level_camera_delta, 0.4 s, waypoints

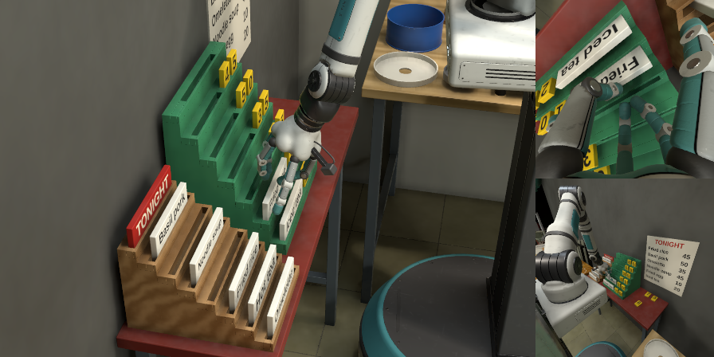R 0 1041 1481, -43 90 11, -87 -44 21, 18, tips 0 -18 146, 97 -31 141, 9 14 147, -9 13 147, -102 -33 138. Base. Camera 1191, -1 58 82, 100 1 0

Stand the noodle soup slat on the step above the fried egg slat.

R435471372500501500519t500491500i515495488m506507499r494508500l491497492 B500500500
